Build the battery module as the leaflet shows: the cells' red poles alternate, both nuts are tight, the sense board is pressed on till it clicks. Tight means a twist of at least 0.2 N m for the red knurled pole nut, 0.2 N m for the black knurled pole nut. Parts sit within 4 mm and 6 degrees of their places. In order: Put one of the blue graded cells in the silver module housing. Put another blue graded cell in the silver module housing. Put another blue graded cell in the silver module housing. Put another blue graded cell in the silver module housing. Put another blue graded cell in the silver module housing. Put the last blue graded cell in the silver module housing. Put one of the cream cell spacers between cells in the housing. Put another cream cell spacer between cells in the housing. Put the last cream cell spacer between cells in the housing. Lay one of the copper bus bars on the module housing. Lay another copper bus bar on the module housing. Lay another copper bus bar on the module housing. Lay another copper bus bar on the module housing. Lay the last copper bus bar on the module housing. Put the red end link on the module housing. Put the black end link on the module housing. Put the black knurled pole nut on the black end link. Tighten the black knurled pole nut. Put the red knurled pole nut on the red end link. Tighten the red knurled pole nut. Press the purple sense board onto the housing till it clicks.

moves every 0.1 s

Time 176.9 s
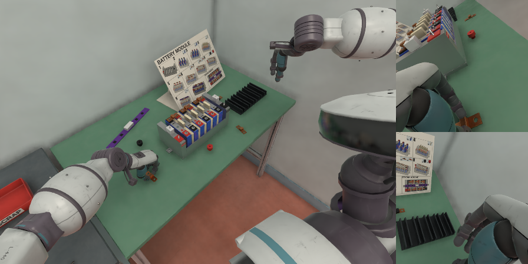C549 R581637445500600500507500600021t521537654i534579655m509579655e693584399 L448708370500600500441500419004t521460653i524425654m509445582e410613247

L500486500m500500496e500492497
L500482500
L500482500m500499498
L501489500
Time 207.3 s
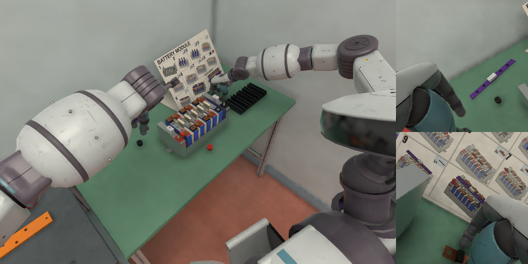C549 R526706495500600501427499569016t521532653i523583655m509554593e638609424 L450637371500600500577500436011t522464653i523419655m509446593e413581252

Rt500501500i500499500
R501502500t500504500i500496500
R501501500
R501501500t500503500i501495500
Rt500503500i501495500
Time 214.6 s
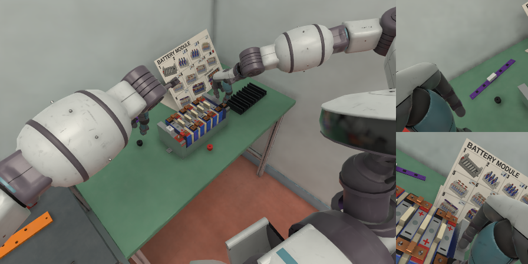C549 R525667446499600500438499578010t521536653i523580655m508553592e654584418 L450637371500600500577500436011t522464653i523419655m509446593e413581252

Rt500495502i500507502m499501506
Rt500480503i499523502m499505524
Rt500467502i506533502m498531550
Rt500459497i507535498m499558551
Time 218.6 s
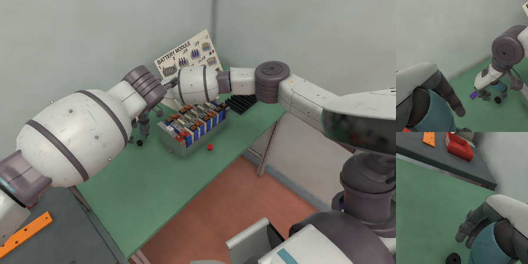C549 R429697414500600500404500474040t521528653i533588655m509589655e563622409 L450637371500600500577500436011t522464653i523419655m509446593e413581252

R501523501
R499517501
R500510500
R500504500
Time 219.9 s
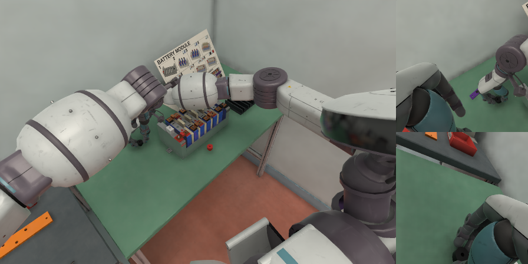C549 R429704414500600500404500474022t522536653i533577655m509579655e563628408 L450637371500600500577500436011t522464653i523419655m509446593e413581252

Rt500504500i500493500m500495500
Rt500501499i500498499m500499499
Rt500507498i500497498m500497498
Rt501515496i499495497m500495497
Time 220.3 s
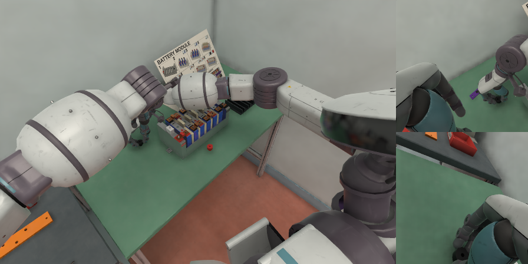C549 R429704414500600500404500474019t522537653i534574654m509577654e563628408 L450637371500600500577500436011t522464653i523419655m509446593e413581252

Rt501518495i499492497m500493497
hold
R500499500m499492497
R500493500i498492498e501492502
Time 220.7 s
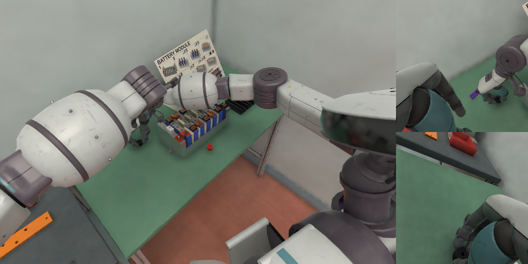C549 R429704414500600500404500474016t522539653i534574654m509577654e563628408 L450637371500600500577500436011t522464653i523419655m509446593e413581252

R500486500
R500481500
R500482500
R500488500
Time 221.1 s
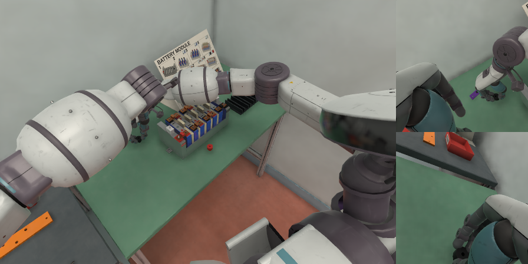C549 R429696414500600500404500474016t522539653i534574655m508577654e563623409 L450637371500600500577500436011t522464653i523419655m509446593e413581252

hold
R500501500
hold
R500498500
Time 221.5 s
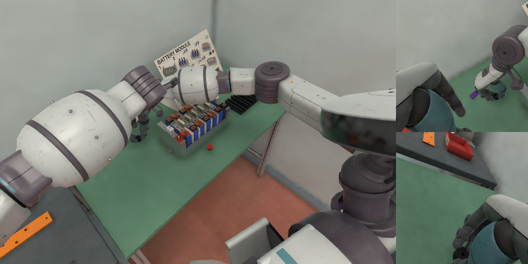C549 R429696414500600500404500474016t522539653i534574655m508577654e563623409 L450637371500600500577500436011t522464653i523419655m509446593e413581252

R501487500500499500500
R503474501e504484504
R508461504500496500500e509478506
R514453506500493500500e514478508
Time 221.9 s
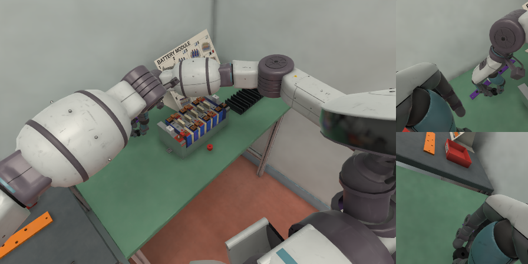C549 R431684415500600500405500470016t522539653i534574655m508577654e565617411 L450637371500600500577500436011t522464653i523419655m509446593e413581252

R525454509500487500500e520483511
R534460513500483500500e524489512
R543470517499478500500e526497512
R549478519499475499500e526502510
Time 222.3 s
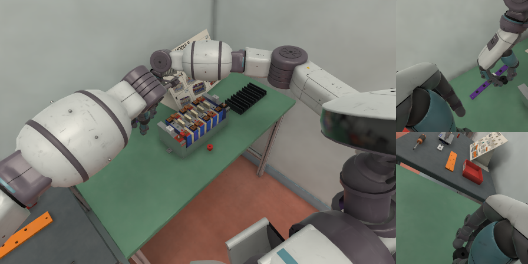C549 R446669420499600501416499446016t522539653i534574655m508577654e575612415 L450637371500600500577500436011t522464653i523419655m509446593e413581252

R553489520499474499500e524506510
R553494520499473499500e521505508
R554498519499473498500e519506506
R553496519499473498500e515502505
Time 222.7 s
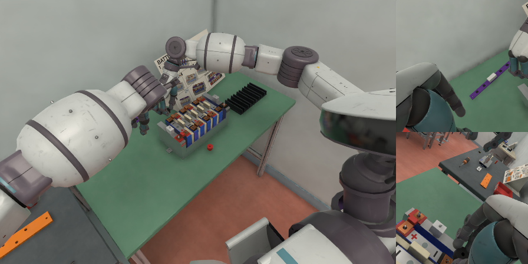C549 R468666428498600501441500419016t522539653i534574655m508577654e586614419 L450637371500600500577500436011t522464653i523419655m509446593e413581252

R554497520499473498500e513499505
R554497520499472498500e513498504
R554497520499472498500e515498503
R554496520499472498500e514496503
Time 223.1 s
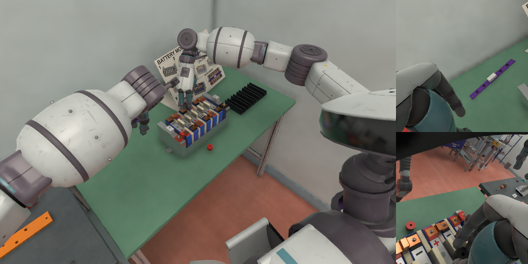C549 R491665436498600500477500403016t522539652i534574655m508577654e594614422 L450637371500600500577500436011t522464653i523419655m509446593e413581252

R554497520500473498500e515495504
R554497520500473498500e516495504
R554497519500473498500e518493504
R553497519500473498500e521481503
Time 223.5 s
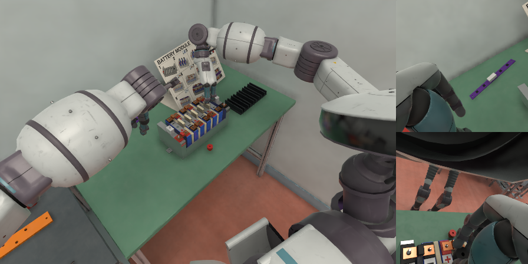C549 R513663444499600500515500401016t522539652i534574655m508577654e602612423 L450637371500600500577500436011t522464653i523419655m509446593e413581252

R552500518500473498500e519469503
R547504517500476498500e518465501
R532513511500484498500e510475500
R515518505e502485499
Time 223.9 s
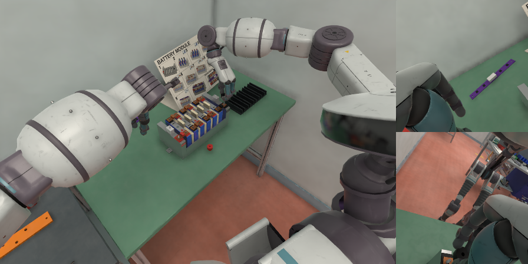C549 R529666450500600500542500409016t522539652i534574655m508577654e610600424 L450637371500600500577500436011t522464653i523419655m509446593e413581252

R504515501500498499500
R500505501500499499500
hold
hold
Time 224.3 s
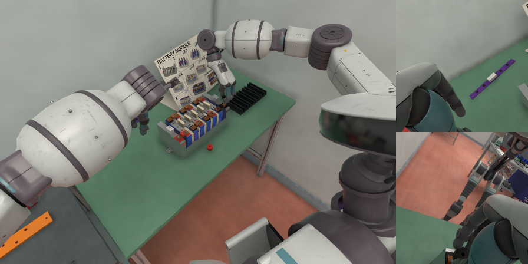C549 R529669450501600500543500410016t522539652i534574655m508577654e609599424 L450637371500600500577500436011t522464653i523419655m509446593e413581252

R501504499500500499500
R501509499
R500512499
R499510500
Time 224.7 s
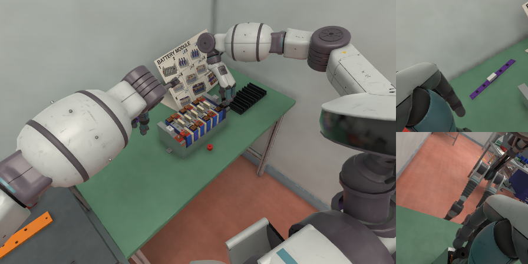C549 R530672450502600500543499410016t522539652i534574655m508577654e609601424 L450637371500600500577500436011t522464653i523419655m509446593e413581252

R500506500
hold
hold
hold
R500501500500513501500t501518495i498490497m500491497e510500501
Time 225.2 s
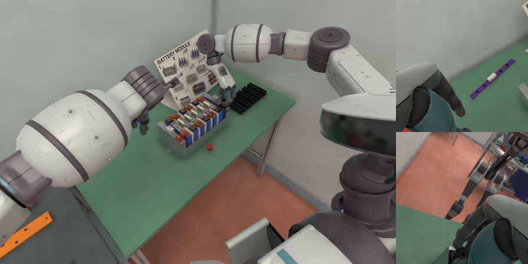C549 R530673450501600500543499410016t522539652i534574655m508577654e609601424 L450637371500600500577500436011t522464653i523419655m509446593e413581252

R501500499500528502500t501520494i498489496m500490496
R501500499501542502500i498488496e539502502
R501500500500551501500m500490496e550500500
R501500500500556501500
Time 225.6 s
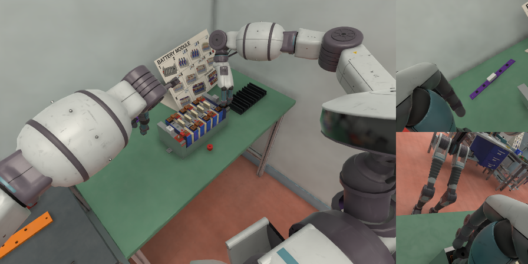C549 R530673450501600501491501400016t521539653i534573654m508577654e622602425 L450637371500600500577500436011t522464653i523419655m509446593e413581252

R501501500500556501500e560496496
R501501500500556502500
R500501500500556502500e560488489
R500500500500552502500
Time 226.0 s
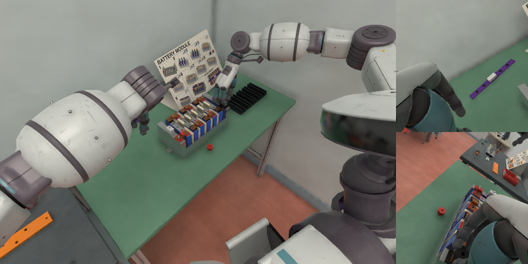C549 R530673449501600501422502437016t521539653i534573654m509577654e645599422 L450637371500600500577500436011t522464653i523419655m509446593e413581252

R500500500500546502500e540479488
R500500500501541502500
R500500500501535502500
R500500500501531501500e510468491
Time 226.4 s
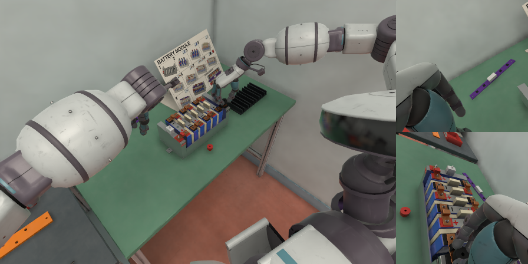C549 R529673449501600501400501492016t521539653i534573654m509577654e657589418 L450637371500600500577500436011t522464653i523419655m509446593e413581252

R500500501500529501500
R500500500500528500500t503521493e493459492
R500500500501526500500e492467493
R500500500501524500500e496483496
